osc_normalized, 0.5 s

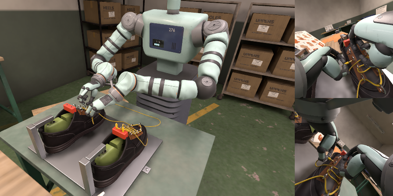R 564 -116 119, 61 10 -78, 78 9 62, 5, tips 15 26 90, 15 52 91, 6 36 62. L 572 -75 91, 21 -49 -85, -98 -6 -20, 0, tips 14 -32 89, 16 -44 91, 5 -37 53. Base. Camera 927 361 491, -76 -41 -50, -50 86 6

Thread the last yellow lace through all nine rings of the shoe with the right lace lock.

[0.037, 0.027, -0.071, 0.038, -0.048, -0.075, 0.87, 0.000, 0.000, 0.000, 0.000, 0.000, 0.000, 0.000, 0.000, 0.000, 0.020, -0.097, 0.020, 0.016, 0.026, 0.063, 0.99, 0.000, 0.000, 0.000, 0.000, 0.000, 0.000, 0.000, 0.000, 0.000, 0.000, 0.000, 0.000]
